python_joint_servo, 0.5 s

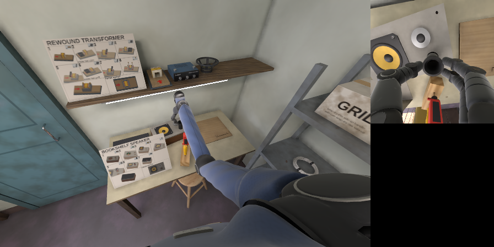R joints 34 2 1 75 2 -108 98, 925 -271 957, 1 -1 -100, -20 -98 0, 42, tips 0 -32 176, 15 32 178, -15 32 178. Torso joints 935. Base. Head -20 44. Camera 135 -33 1753, 67 -24 -70, -34 -94 0
arm.servo_j([0.592, 0.031, 0.012, 1.305, 0.032, -1.883, 1.711])
arm.gripper.move(0.042)
arm.move_thumb(0.000, -0.032, 0.176)
arm.move_index(0.015, 0.032, 0.178)
arm.move_middle(-0.015, 0.032, 0.178)
torso.move(0.935)
base.move(0.000, 0.000, 0.000)
head.move(-0.346, 0.776)

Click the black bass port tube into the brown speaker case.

arm.servo_j([0.574, 0.036, -0.006, 1.245, 0.044, -1.798, 1.712])
arm.gripper.move(0.027)
arm.move_thumb(0.000, -0.023, 0.174)
arm.move_index(0.015, 0.024, 0.176)
arm.move_middle(-0.015, 0.025, 0.176)
